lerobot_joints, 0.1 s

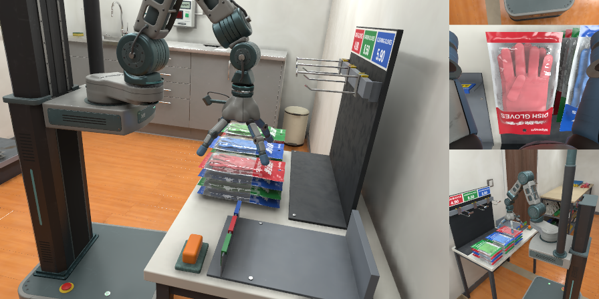R joints 29 -19 16 132 0 32 -49, 493 -129 139, 0 0 -100, 77 64 0, 160, tips 0 -121 140, 121 0 139, 0 120 140, -121 0 140. Torso joints 574. Base. Camera 525 -979 489, -8 92 -38, 99 11 7
{"j1.pos": 28.7, "j2.pos": -19.0, "j3.pos": 15.7, "j4.pos": 131.7, "j5.pos": 0.0, "j6.pos": 32.4, "j7.pos": -49.1, "grip.pos": 100, "thumb_x.pos": 0.0, "thumb_y.pos": -121.0, "thumb_z.pos": 139.7, "index_x.pos": 121.3, "index_y.pos": 0.0, "index_z.pos": 139.5, "middle_x.pos": 0.0, "middle_y.pos": 120.0, "middle_z.pos": 140.3, "ring_x.pos": -120.7, "ring_y.pos": 0.0, "ring_z.pos": 139.9, "t1.pos": 573.6, "forward.pos": 0.0, "left.pos": 0.0, "turn_left.pos": 0.0}

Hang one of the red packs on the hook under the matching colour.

{"j1.pos": 28.5, "j2.pos": -18.9, "j3.pos": 19.2, "j4.pos": 131.8, "j5.pos": 0.0, "j6.pos": 28.9, "j7.pos": -49.0, "grip.pos": 100, "thumb_x.pos": 0.0, "thumb_y.pos": -107.6, "thumb_z.pos": 148.4, "index_x.pos": 107.9, "index_y.pos": 0.0, "index_z.pos": 148.3, "middle_x.pos": 0.0, "middle_y.pos": 107.2, "middle_z.pos": 149.2, "ring_x.pos": -107.7, "ring_y.pos": 0.0, "ring_z.pos": 148.7, "t1.pos": 573.6, "forward.pos": 0.0, "left.pos": 0.0, "turn_left.pos": 0.0}
